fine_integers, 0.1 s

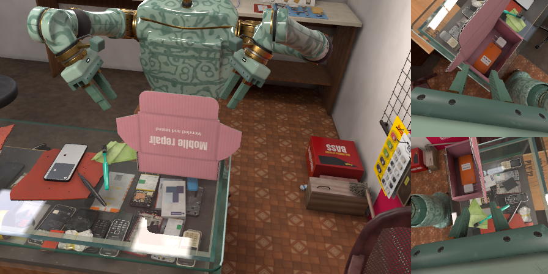R 687 -111 219, -5 52 -85, 100 4 -4, 40. L 633 188 227, 22 -43 -88, -89 -46 0, 41. Base. Camera 1416 196 661, -81 -6 -58, -12 99 6
68744,-11089,21861,-18648,-19232,-4860,3992,63303,18800,22707,24040,-14609,6163,4080,0,0,0

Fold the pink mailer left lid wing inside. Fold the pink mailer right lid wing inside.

69127,-10665,21464,-18637,-19108,-5138,3992,64798,20559,22797,22436,-16147,6060,4080,4,0,0
